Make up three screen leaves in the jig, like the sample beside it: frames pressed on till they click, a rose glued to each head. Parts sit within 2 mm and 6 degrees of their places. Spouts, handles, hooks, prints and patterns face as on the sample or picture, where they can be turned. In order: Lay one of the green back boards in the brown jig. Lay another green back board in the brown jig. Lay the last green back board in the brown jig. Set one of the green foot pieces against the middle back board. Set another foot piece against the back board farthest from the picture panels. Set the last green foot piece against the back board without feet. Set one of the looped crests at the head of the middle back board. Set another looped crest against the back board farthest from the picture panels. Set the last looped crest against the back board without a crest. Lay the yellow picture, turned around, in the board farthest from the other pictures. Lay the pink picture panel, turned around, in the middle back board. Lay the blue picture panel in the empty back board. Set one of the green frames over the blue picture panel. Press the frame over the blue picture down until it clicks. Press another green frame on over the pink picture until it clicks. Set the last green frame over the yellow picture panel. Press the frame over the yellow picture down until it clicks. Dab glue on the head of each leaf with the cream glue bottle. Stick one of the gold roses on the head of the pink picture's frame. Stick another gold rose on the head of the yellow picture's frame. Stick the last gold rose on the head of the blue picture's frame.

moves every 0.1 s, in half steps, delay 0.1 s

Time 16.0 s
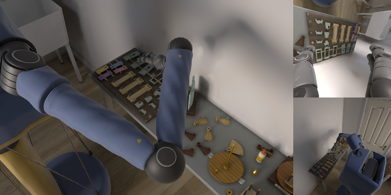C549 R494737493461577551444436553153t500408677i515590678m485590678e501684342

R476526570492500503500e536514573
R472526569492500503500e535510577
R470526569490500503500e535504581
R470526569490500503500e533502582
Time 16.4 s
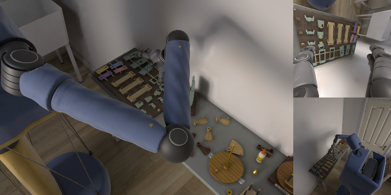C549 R488744508458578545446438557153t500408677i515590678m485590678e510688360

R470524567490498501500e530500584
R468524565490498499500e527498582
R469524561488500497500e524494583
R469524559488500497500e522490585
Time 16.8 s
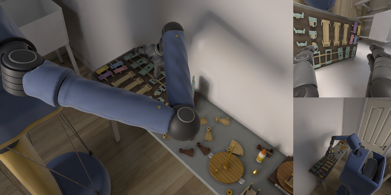C549 R483749520456581539446441560153t500408677i515590678m485590678e517688379

R469524557488498497500e520484585
R469522555489498495500e518480587
R470522551487500492500e514478582
R472520547487500490500e512474586
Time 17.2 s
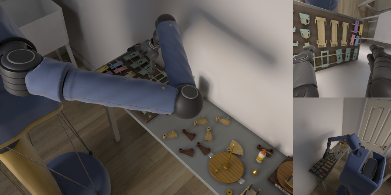C549 R476756534458586530444450566153t500408677i515590678m485590678e521684398

R474520545489500491500e508474582
R477520544489500491500e505478577
R479518540489500491500e503474577
R481516538489500489500e501470577
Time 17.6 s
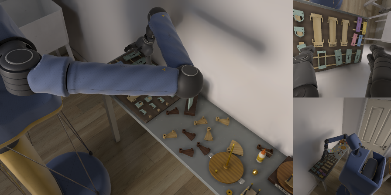C549 R472761543464591522441459570153t500408677i515590678m485590678e523679417

R482516534489500487500e499466576
R484516530489500487500e496468570
R489514529491500487500e494468568
R491512527491500487500e492468566
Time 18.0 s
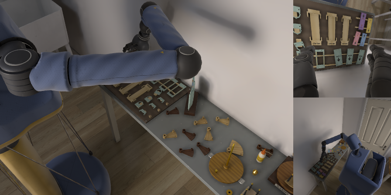C549 R469766550472595514438470573153t500408677i515590678m485590678e523672434

R491512523491500487500e491472561
R493510521491500487500e489474559
R497510522493500487500e489472555
R498510520493502487500e488476551
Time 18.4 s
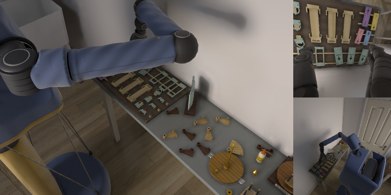C549 R468769555479597509436480574153t500408677i515590678m485590678e521665448

R498506516495502487500e489474543
R500504514495500489500e487472541
R502504514495500489500e487474541
R501504512495502489500e488486537
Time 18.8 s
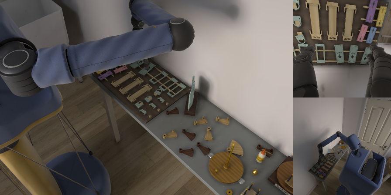C549 R469772559489599504435489575153t500408677i515590678m485590678e518658458

R502498514497500490500e488482533
R501506508497500492500e489486529
R503498508497500492500e489484527
R501498508497500494500e491488523
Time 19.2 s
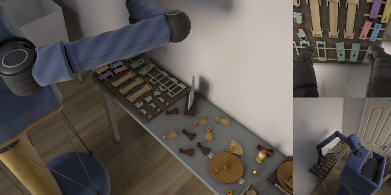C549 R470772561495600502435496576153t500408677i515590678m485590678e516654465

R499502506499500494500e492494519
R501498506499502494500e494490513
hold
R500496502
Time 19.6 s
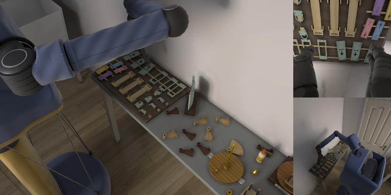C549 R471773562499600500435499576153t500408677i515590678m485590678e514652470

hold
hold
R496498502
hold
hold
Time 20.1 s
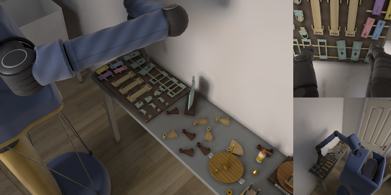C549 R471773562499600500435500576153t500408677i515590678m485590678e514651470

hold
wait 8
R498500504t500507500i500493500m500493500e497494506
R497502506500500498500t500512500i500488500m500488500e495482509
R497502510t500511500i500489500m500489500e492482515
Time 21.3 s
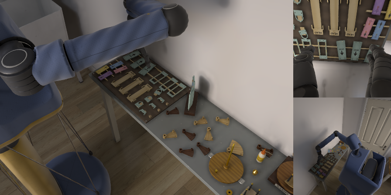C549 R471773563499600500435500576153t500409677i515589678m485589678e513650471

R497504512t500509499i500490499m500490499e492486515
R498506514t500507499i500489499m500489499e492496517
R496508516t500506500i500489500m500489500e494504513
R496508516t500506500i500488500m500488500e494508513
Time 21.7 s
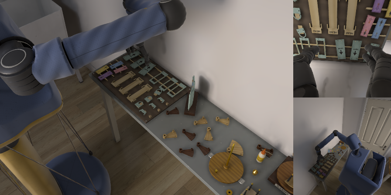C549 R471775565500600500435500576128t500423677i515574678m485574678e512647474

R496508516t500507500i500487500m500487500e494512513
R496508518t500508500i500488500m500488500
R498508518t500508500i500488500m500488500
R498508518t500508500i500488500m500488500
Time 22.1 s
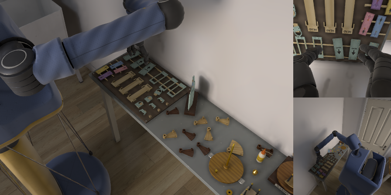C549 R471777569500600500435500576105t500431677i515559678m485559678e510648477

R496510516t500509500i500488496m500488496
R496508516t500510500i500488491m500488491
R498508516t500510500i500487484m500487484
R496510516t500510500i500490486m500490486
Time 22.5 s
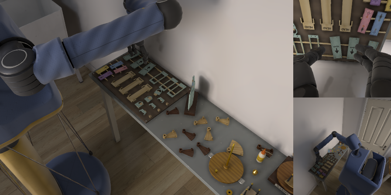C549 R471779572500600500435500576084t500440677i515546676m485546676e509650481

R496510516t500511494i500496492m500496492
R496508518t500512489i500498496m500498496
R496508518t500512485
R496510516t500511491i500498499m500498499
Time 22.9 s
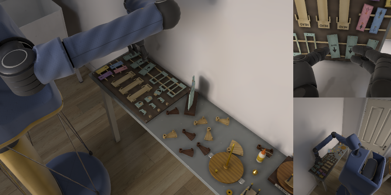C549 R471782576500600500435500576057t500455672i515535661m485535661e507652484

R498510516t500510500i500494498m500494498
R496510516t500499500i500500501m500500501
R496510516t500500496i500500499m500500499
R496510516t500503495i500498499m500498499
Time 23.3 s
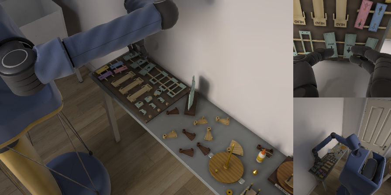C549 R470785579500600500435500576042t500467665i515531659m485531659e506655487

R496510516t500500497i500502500m500502500
R496510514t500499498
R498510514
R496510514500502498500
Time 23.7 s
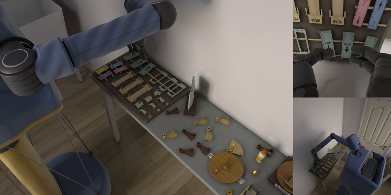C549 R470787582500600500435500576044t500466660i515532660m485532660e504657489

R496512516
R498512514
R498512514
R497512512
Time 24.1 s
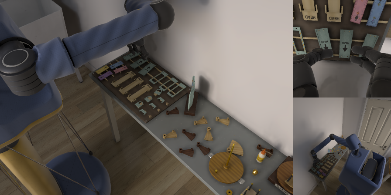C549 R470790586500600500436500577046t500465658i515533660m485533660e502659492

R497512512e490508515
R497514512
R497514510
R497516508
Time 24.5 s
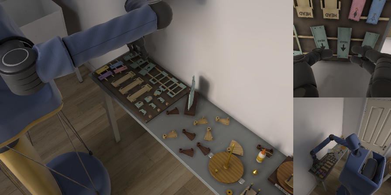C549 R470793588500600500436500577047t500465658i515533660m485533660e501661495

R497514508
R497514506
R498512504
R496508502
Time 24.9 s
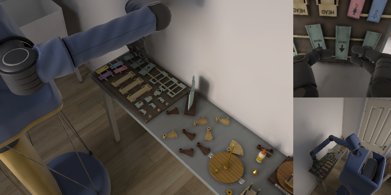C549 R470797590500600500436500577047t500465658i515533660m485533660e500664497

R496504500
R498502500
hold
hold
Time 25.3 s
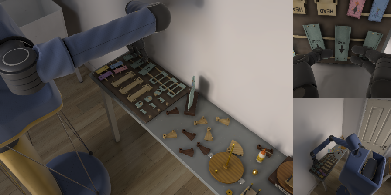C549 R470799590501600500436500577047t500465658i515533660m485533660e499665497

hold
R494506497
R493514493
R491520493
R493522493
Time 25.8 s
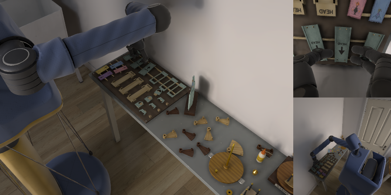C549 R469801589500600500436500577047t500465658i515533660m485533660e499666497

R495522495
R496520498
R496514500
hold
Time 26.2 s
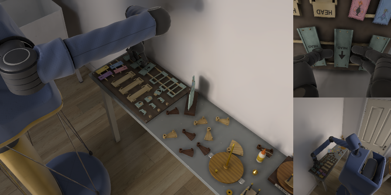C549 R469806588501600500436500577047t500465658i515533660m485533660e499670497

hold
R498500500t500503500i500496500m500496500
Rt500504500m500495500
hold
Rt500506500i500496501m500495500
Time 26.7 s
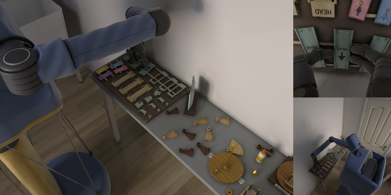C549 R469807588500600500436500577044t500466658i515532659m485532660e499670497

Rt500501500i500500501m500500501
Rt500502499i500499500m500499499
R498498502t500503498i500498499m500498499
R496488500e497492508
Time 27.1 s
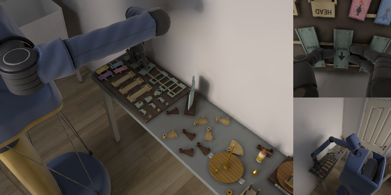C549 R469807588500600500436500577039t500468659i515530660m485530660e499670497

R495478495t500503499m500497499
R484470482t500503499i500498499
R472470462i500497499m500496499
R458474443t500504499
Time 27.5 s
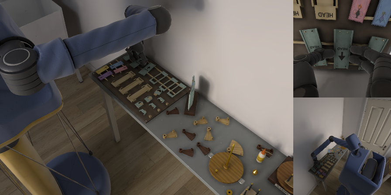C549 R468803586501600500436500577038t500469658i515530660m485529660e500667496

R450482432t500505499i500496499m500495499e520490470
R442488425
R443494423
R443502423498498502500
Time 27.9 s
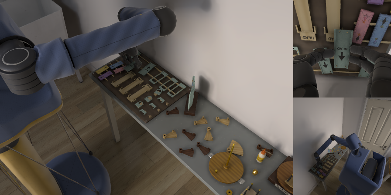C549 R458799572501600501436500577038t500469659i515529660m485529660e505664488

R446502427e513510475
R453508438e508508485
R462512449
R474516467
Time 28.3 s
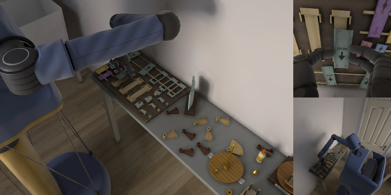C549 R447800557501600500435500576038t500469659i515529660m485529660e508666483

R486518484
hold
R496504500
hold
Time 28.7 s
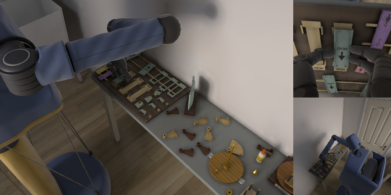C549 R443804552500600500435500576038t500469659i515529660m485529660e508669482

hold
R500502500500498500500
R500508498
R500510498
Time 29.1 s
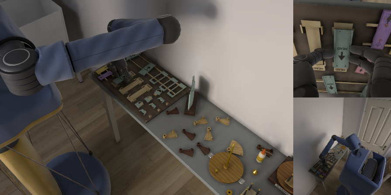C549 R444805552500600500435500576038t500469659i515529660m485529660e508669481

R498508500
R498506500
Rt500504498i500497499m500497499
Rt500501500i500499500m500499500
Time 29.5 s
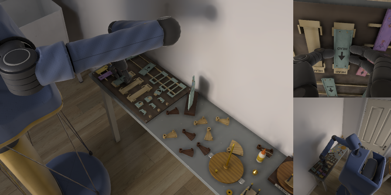C549 R444807551500600500435500576038t500469659i515529660m485529660e508671481

Rt500499500i500501500m500501500
Rt500498500i500502500m500502500
Rt500496500i500504500m500504500
Rm500504500
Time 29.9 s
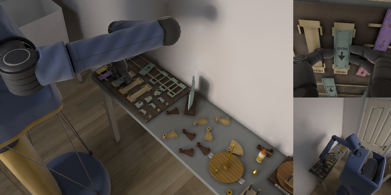C549 R444807551500600500435500576040t500468659i515530660m485530660e508671481

hold
hold
hold
hold
R498486504
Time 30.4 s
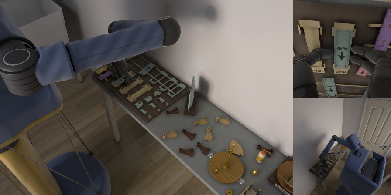C549 R444807551500600500435500576046t500465659i515533660m485533660e508671481

R499474512t500500499
R504468531500502500500
R510470552500504500500e487476527
R513476574500506500500e479480540
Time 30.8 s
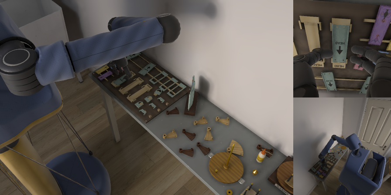C549 R445802556500600500436500576046t500465658i515533660m485533660e508669482

R518480589500506498500e475494543
R519484593500506498500e470500549
R519488595500506500500e468498549
R519496593500506500500
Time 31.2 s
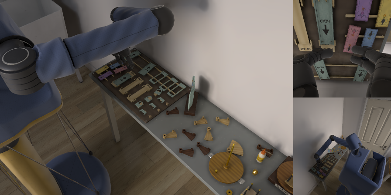C549 R449798572500600500439501579046t500465658i515533660m485533660e502665492

R521496595502508498500
R517502593502508498500
R517504591502506498500
R515510578502504498500
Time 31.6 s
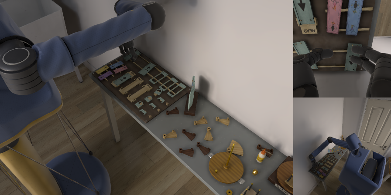C549 R454798595500600499443501582046t500465658i515533660m485533660e494667504

R511514562502504498500e463514540
R505516539
R502516520
R502512504
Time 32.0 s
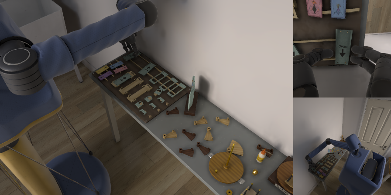C549 R456802607500600499445501584046t500465658i515533660m485533660e486670513

hold
hold
hold
hold
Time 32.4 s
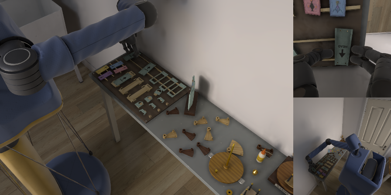C549 R456803607500600500445500584046t500465658i515533660m485533660e486671513

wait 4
R496506500
R494514497
R494516497
R496512500
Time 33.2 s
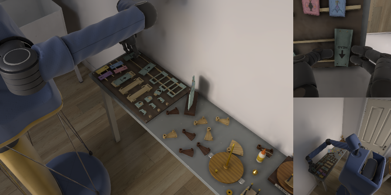C549 R456805607500600500445500584046t500465658i515533660m485533660e485672513

hold
R498502500
Rt500503500i500496500m500496500
Ri500495500m500495500
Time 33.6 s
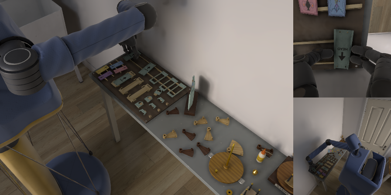C549 R456807607500600500445500584046t500465658i515533660m485533660e485674513

Rt500503500m500495500
Rt500502500i500495500m500495500
Ri500499500m500499500
Rt500504499i500499499m500499499
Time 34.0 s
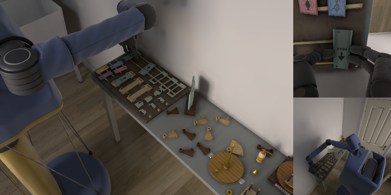C549 R456807607500600500445500584040t500467658i515529660m485529660e485674513

R498498500
R496488498t500505499i500498499m500498499
R497476494
R497470471
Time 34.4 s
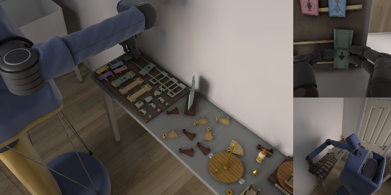C549 R456805607500600500445500584038t500469659i515529660m485529660e486673513

R500470446500498500500i500497499m500497499
R501476422500496500500e546476449
R501480407500496500500t500504498i500496499m500496499
R498486399498496502500
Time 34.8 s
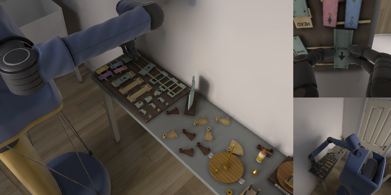C549 R456800594501600501444500583038t500469659i515529660m485529660e493668505

R500492397498494502500
R500494397498494500500e544492433
R500496397498494500500e543492429
R498500399e538496432
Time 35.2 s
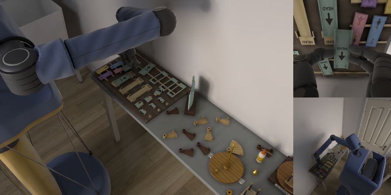C549 R457798571501600501440500580038t500469659i515529660m485529660e504665489

R498504397498496502500t500505498i500496499m500496499e537498430
R498504399498494502500
R500506401498494500500
R498514413498496500500
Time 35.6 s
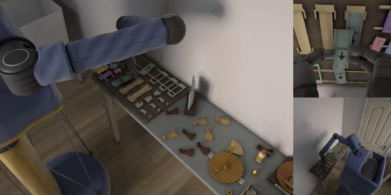C549 R457799552500600501438500578038t500469659i515529660m485529660e513664474

R498516431
R499520458498498500500e512512469
R498520480e506510487
R497512494e503508494
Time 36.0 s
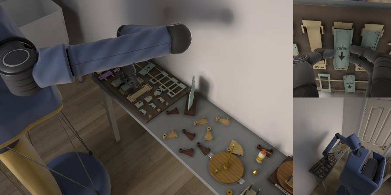C549 R457803537501600500436500577038t500469659i515529660m485529660e517666463

hold
hold
hold
R498502502
R500506504500498500500
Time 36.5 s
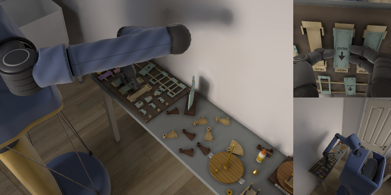C549 R457805536501600500436500577038t500469659i515529660m485529660e517667463

R498506504
R498506502
hold
R498502500t500504498m500497499
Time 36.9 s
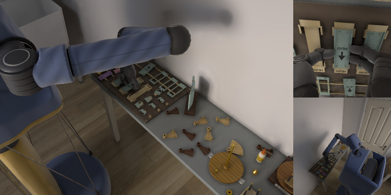C549 R457806536500600500435500576038t500469659i515529660m485529660e516668463

Rt500501500i500499500m500499500
Rt500499500i500501500m500501500
Rt500498500i500503500m500503500
Rt500496500i500504500m500504500
